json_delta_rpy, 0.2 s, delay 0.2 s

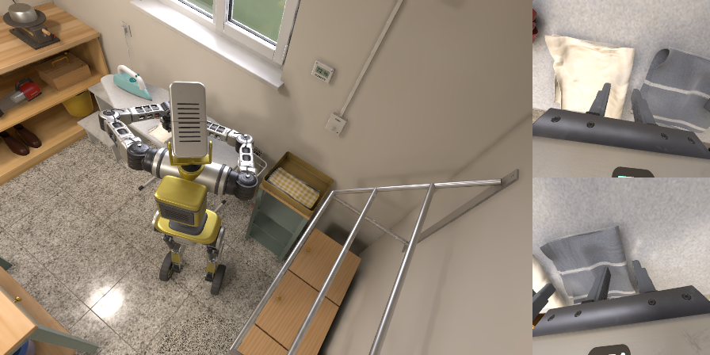R 433 128 913, 10 4 -99, -38 -92 -7, 40. L 487 297 913, 14 1 -99, -38 -92 -7, 37. Base. Camera -598 -272 2195, 60 -2 -80, 21 -96 18

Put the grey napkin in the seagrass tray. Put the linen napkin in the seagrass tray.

{"right": {"position": {"x": 0.0, "y": 0.2, "z": -5.8}}, "left": {"position": {"x": -0.1, "y": -0.5, "z": -6.2}}}
